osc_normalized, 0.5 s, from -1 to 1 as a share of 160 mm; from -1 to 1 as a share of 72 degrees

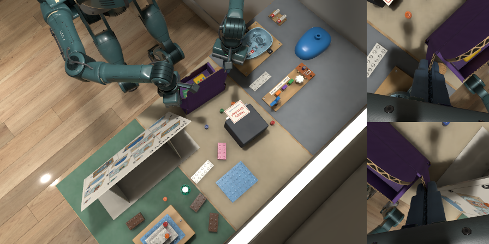R 592 -39 148, 12 12 -99, 85 -53 4, 2. L 585 174 146, 13 -11 -99, -81 -58 -4, 2. Base. Camera 952 -179 1190, -26 10 -96, 53 84 -5

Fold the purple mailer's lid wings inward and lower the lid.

[-0.080, 0.039, -0.014, 0.016, -0.049, -0.265, 0.94, -0.076, -0.051, -0.012, -0.018, -0.049, 0.263, 0.94, 0.000, 0.000, 0.000]
